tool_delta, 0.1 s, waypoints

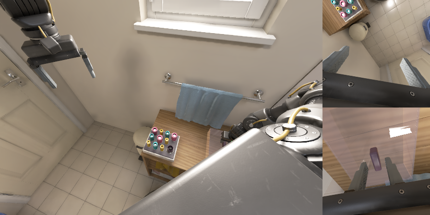R 428 752 343, 6 98 17, -95 0 31, 38. L -297 241 337, 0 100 0, -88 0 -47, 110. Base. Camera 866, 0 76 65, 100 0 0

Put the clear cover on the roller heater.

R503500517499500500500 L500501500 B500500500
